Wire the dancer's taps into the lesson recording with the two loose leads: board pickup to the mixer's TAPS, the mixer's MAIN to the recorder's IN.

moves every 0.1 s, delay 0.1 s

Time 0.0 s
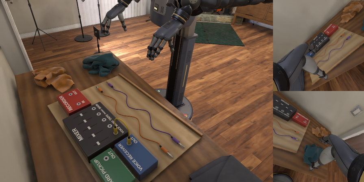C538 R475591501500600500412500453096t515488623i521606624m504606625r487607622l472604602e449534578 L529587430500600500588500547096t515512623i521394624m504394625r487393622l472396602e630531447

hold
B502500504
B507500513
B514500526
L500501499 B520501539
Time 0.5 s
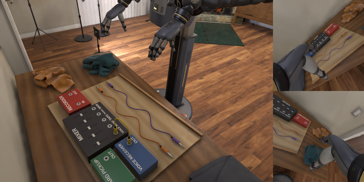C538 R475591499500600500413500451096t515488623i521606624m504606625r487607622l472604602e447534576 L530587429500600500587500549096t515512623i521394624m504394625r487393622l472396602e631531447

R499501497 B526501551
B531502560
R501500499 L501500499 B536502567
B538503573
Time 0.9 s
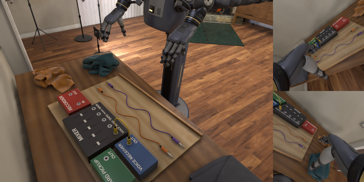C538 R476591481500600500420500440096t515488623i521606624m504606625r487607622l472604602e438534553 L540587420500600500580500560096t515512623i521394624m504394625r487393622l472396602e638531452

B540503576
B540503577
B540503575
B538503572
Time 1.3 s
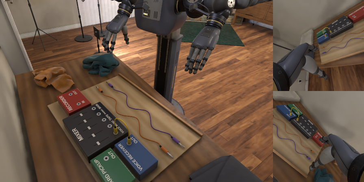C538 R483591454500600500436500423096t515488623i521606624m504606625r487607622l472604602e430534515 L559587408500600500564500577096t515512623i521394624m504394625r487393622l472396602e647531462

B535502565
B530502557
B525502548
B519501537
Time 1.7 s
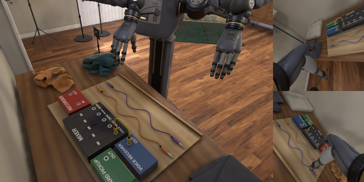C538 R495591428500600500454500411096t515488623i521606624m504606625r487607622l472604602e430534480 L580587401500600500546500589096t515512623i521394624m504394625r487393622l472396602e653531472

R500499502 L500499501 B513501523
B506501511
R498499502 L498499501
hold
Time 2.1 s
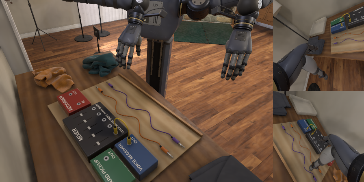C538 R499591422500600500460500409096t515488623i521606624m504606625r487607622l472604602e431534467 L585587399500600500540500591096t515512623i521394624m504394625r487393622l472396602e655531475

hold
hold
hold
hold
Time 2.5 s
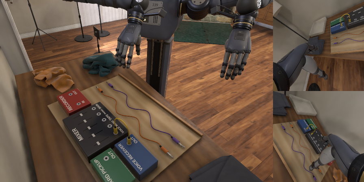C538 R499591423500600500459500409096t515488623i521606624m504606625r487607622l472604602e431534467 L585587399500600500540500591096t515512623i521394624m504394625r487393622l472396602e655531475

hold
B500500500
Li499500500m500504500
Li498500500m500524497r500516501l500505502
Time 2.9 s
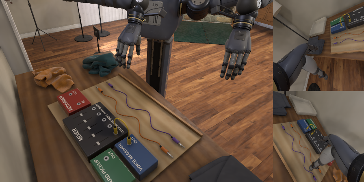C538 R499591423500600500460500409096t515488623i521606624m504606625r487607622l472604602e431534467 L585587400500600500540500591096t515512623i521394624m504394625r487393622l472396602e655531475

Li496500500m501551480r500543492l502529507
Li495500500m502556456r502563465l506558492
Lm502536456r503550448l507559464
Lm501514472r503524456l505535455
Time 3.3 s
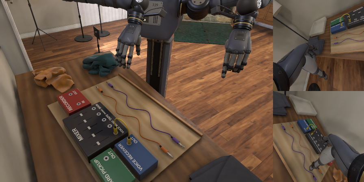C538 R499591423500600500460500409096t515488623i521606624m504606625r487607622l472604602e431534467 L585587399500600500540500591074t515512623i517395624m505451596r488449603l475440605e655531475

Lr501504478l501508466
Lm500501495l500500485
Lr500499496l501500494
Ri499500500m500496500
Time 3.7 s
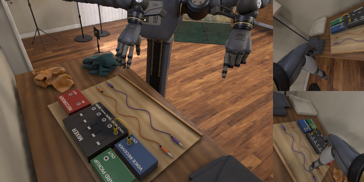C538 R499591423500600500460500409096t515488623i521606624m504606625r487607622l472604602e431534467 L585587399500600500540500591071t515512623i515396624m506457577r490460569l478461562e655531475

Ri497500500m500476497r500484501l500495502 Lr500500498
Ri496500500m501449480r500456492l502471507 Lr500500499
Ri495500500m502444456r502437465l506442492
Rm502464456r503451448l507441464
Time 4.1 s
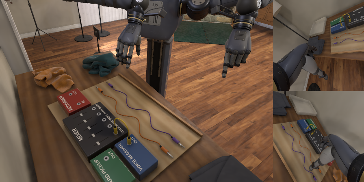C538 R499591423500600500460500409084t515488623i518605624m505568616r487576620l473587608e431534467 L585587399500600500540500591071t515512623i515396624m506456575r490460567l479461560e655531475

Rm501486472r503477456l505465455
Rr501496478l501492466
Rm500499495l500500485
Rr500500496l501500494
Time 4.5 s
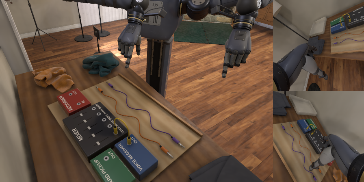C538 R499591423500600500460500409072t515488623i515605624m506543578r490540570l478539564e431534467 L585587399500600500540500591071t515512623i515396624m506456575r490460566l479461560e655531475

hold
Rr500500498
Rr500500499
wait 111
R497503501501501501500t500506502i500488502 L496503498499501499500t500494501i500507501
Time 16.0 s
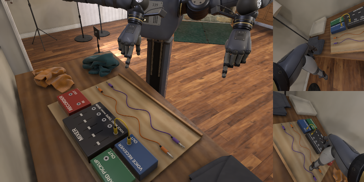C538 R499591423500600500460500409072t515488623i515605624m506544575r490540566l479539560e431534467 L585587399500600500540500591071t515512623i515396624m506456575r490460566l479461560e655531475

R494507503501502502500t500512502i500483502 L492507495498502498500t500488501i500512501
R490513505502503504500t500511501i500484501 L486514490497503496500t500488501i500512500
R486518507504504506500t500511500i500489500 L481519486496504495500t500487500
R482524509505505507500t500509500i500489500 L475526483495505494500t500487500i500508499
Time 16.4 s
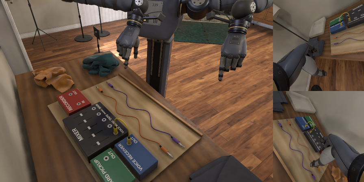C538 R496594424497600502457500410054t515498625i515590626m506544575r490540566l479539560e431535467 L582590397503600497543501590054t515502624i515409626m506456575r490460566l479461560e655535469

R479528510505507508500t500510500i500488500 L471529480493506493500t500487500i500512500
R477529511505507509500t500511500i500489500 L468531478493506492500t500487500i500513500
R477530511506507510500t500509500i500488500 L468531478493506492500t500489500i500512500
R477530511506507509500t500509500i500492500 L468532479492507491500t500490500i500512500
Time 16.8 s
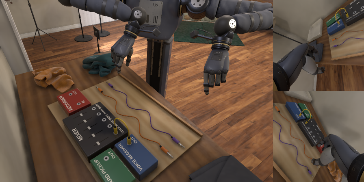C538 R486607429485598511448502415034t515511625i515575626m506544575r490540566l479539560e431539466 L569604388513598487551504586031t515485624i515422625m506456575r490460566l479461560e650556450

R477529511506507509500t500509500i500494500 L468532479492507491500t500491500i500510500
R477530512506507509500t500510500i500496500 L468531479492507492500t500492500i500505500
R477530511506507510500t500510500 L468531479493507492500t500498500i500503500e468536479
R477530511506507510500t500510498i501487497m500500498r500501499l500500499 L469532479493507492500t500497500
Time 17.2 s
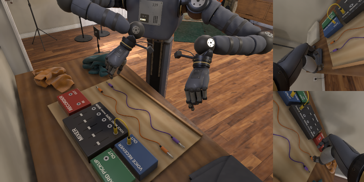C538 R476619435474594523439502421019t515522625i515568626m506544575r490540566l479539560e431544465 L555617378523594474561507579015t515475624i516432625m506456575r490460566l479461560e637580437

R478530511505507509500t500503500i500499500m500500499l499500500 L469532478492506492500t500493498i500509498m500500499r500500499l500500499
R477530511505507509500t500501500l499500500 L469533479492506492500t500498500i500501500l499500500
R477530511506507509500i499506501m500500501l500500501 L469532479493507492500t501492498i501508498m500500499l500500499
R477529511506507509500 L469531479493507492500t500502501i500496501m500500501l500500501
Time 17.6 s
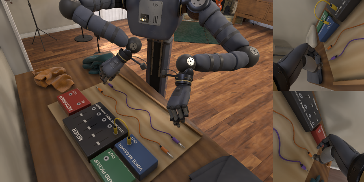C538 R467631440465588532432500427012t515527624i516564625m506544574r490541566l478539559e432552463 L544629370531588464567507574008t515470623i516437624m506457574r490460566l479461559e622594431

R478529511505507509500r500500501l501500500 L471531479493507492500i499497501m500500501
R480526510504506508500 L474528482493506493500i499495501r500500501
R484521508504505507500 L479523485494505495500
R489514505503503505500 L485516489496504497500
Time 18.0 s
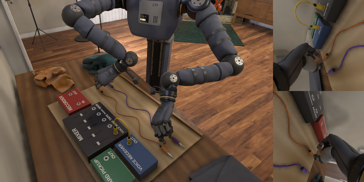C538 R457644445458579544424496435013t515527625i515566625m506544574r490541566l479539560e433560463 L530643361537579451575505565012t515472624i515434625m506456575r490460566l479461560e608602428

R493510504502502503500 L491510493498503498500
L496504497499501499500
R499501501 L499501499
L500500500
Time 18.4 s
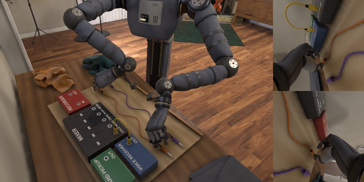C538 R454647447456576547423495437013t515527625i515566625m506544574r490541566l479539560e434563462 L526647358538577448577505563012t515472624i515434625m506456575r490460566l479461560e602604427

hold
R500501500 L500501500
R501504501 L502504499
R502507503500501500500 L504507499
R503510503 L504510499500501500500
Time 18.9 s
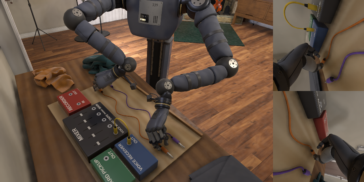C538 R454648447456577547423495437013t515527625i515566625m506544574r490541566l479539560e434564462 L527648358537577448577505563012t515472624i515434625m506456575r490460566l479461560e602605427

R502511502 L503512499
R501509501 L501510500
R500506500 L500506500
L500505500
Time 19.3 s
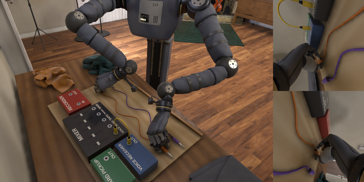C538 R455651447456577547422495437012t513528624i515566625m506544574r490541566l479539560e436567462 L528651357537577447578505562012t513472624i515434625m506456575r490460566l479461560e603605428

R499504501 Lt503501500
Rt504499500
Rt503505500i500495500 L501504499500500500500t503495500i500504500
Lt503496500
Rt503504501 Li500504500
